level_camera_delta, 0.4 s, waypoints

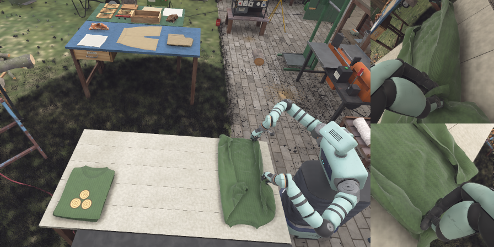R 579 1307 1084, 24 97 0, -97 24 4, 0, tips 11 47 98, 17 34 99, 9 52 107. L 561 1284 728, 0 100 0, 46 0 -89, 0, tips 13 -38 103, 19 -48 106, 4 -44 105. Base. Camera 1372, 3 73 68, 100 -4 0

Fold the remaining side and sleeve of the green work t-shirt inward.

R471505502500500490500t507521484i499489493m496482490 L460508502500488501500t505466477i496528484m500512493 B500500500
